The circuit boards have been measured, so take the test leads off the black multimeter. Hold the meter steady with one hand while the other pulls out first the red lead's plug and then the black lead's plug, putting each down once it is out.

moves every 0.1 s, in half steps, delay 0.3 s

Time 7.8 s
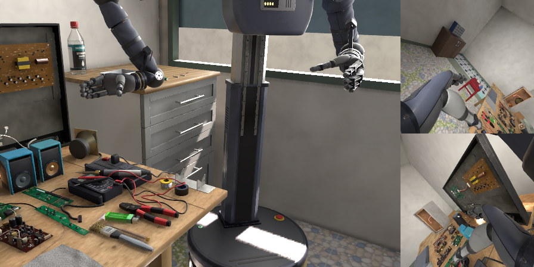C518 R424555513481521404402488517096t515488623i521606624m504606625r487607622l472604602e422484550 L587535488413523457455496589096t515512623i521394624m504394625r487393622l472396602e648541603

hold
Rm500498500
Ri498500500m500481499r500489501l500498501
Ri496500500m500456485r500458494l502476507
Ri495500500m502444462r502436467l506446496
Rm502458456r503448447l507438468
Ri498500500m502482468r502476456l504462454
Rm501496486l502488462
Rm500499494l500500484
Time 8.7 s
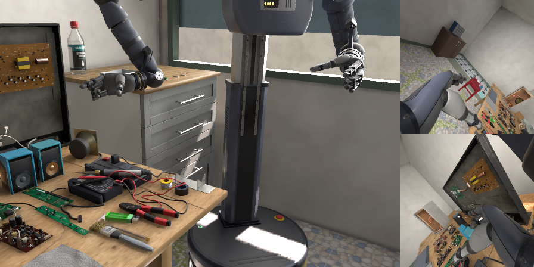C518 R424555513481521404402488517074t515488623i516605624m505548592r489543592l477551598e422484550 L587535488413523457455496589096t515512623i521394624m504394625r487393622l472396602e648541603

Rm500500496r500501495l501500494
Rm500500497r500500498
R499500497497502498500r500500498
R497500493491504492500r500500498
R493498488487508487500r500500498
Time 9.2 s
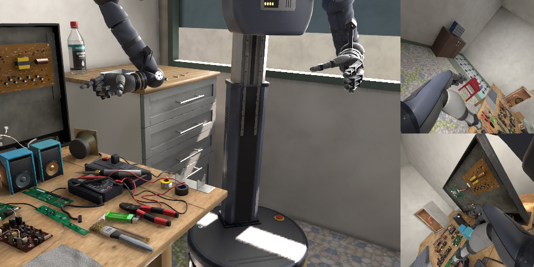C518 R424555513481521404402488517072t515488623i516605624m506544575r490540568l479539560e422484550 L587535488413523457455496589096t515512623i521394624m504394625r487393622l472396602e648541603

R491498485480512482500
R490498479475514476500
R487498477468518472500
R484496473463522469500
R483496472457524464500
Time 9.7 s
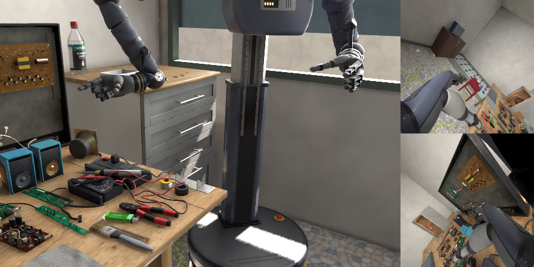C518 R422555509475509404403505526072t515488623i516605624m506544575r490540566l479539559e423484550 L587535488413523457455496589096t515512623i521394624m504394625r487393622l472396602e648541603

R483496472451526461500
R481498471445530457500
R482498469440532453500e502508497
R482498469435534450500e503506492
R484498470430538449500e501506498
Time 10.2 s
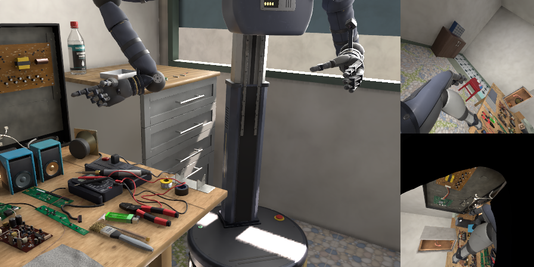C518 R415553501448480417424555535072t515488623i516605624m506544575r490540566l479539559e423487551 L587535488413523457455496589096t515512623i521394624m504394625r487393622l472396602e648541603

R488502471426540449500e502510501
R494504470423542447500e503510499
R498506467421546446500e502508497
R504506464418550446500e502510497
R511504462416552445500e503510499
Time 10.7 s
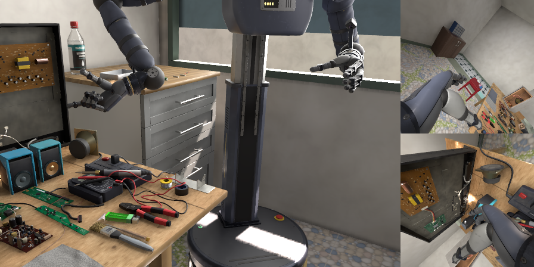C518 R411552495415470457464593506072t515488623i516605624m506544575r490540566l479539559e424490551 L587535488413523457455496589096t515512623i521394624m504394625r487393622l472396602e648541603

R519504457416552445500e502508501
R525502454419554444500e503508499
R530496450423556447500e503510499
R533490445425556446500e503512502
R537484443428554446500e503510502
